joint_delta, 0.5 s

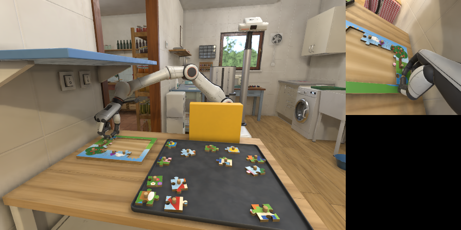R joints 61 43 65 21 52 -72, 524 -627 17, 5 -2 -100, 92 -38 5, 0, tips 24 52 154, 26 79 156, 9 64 89, -14 60 80, -31 60 72. Torso joints 360. Base. Camera 1303 -128 377, -95 -18 -26, -19 98 -1

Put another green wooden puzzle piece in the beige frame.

R500503502505496497500t501506498i501493497m500500500r500500500l501500500 B500500500
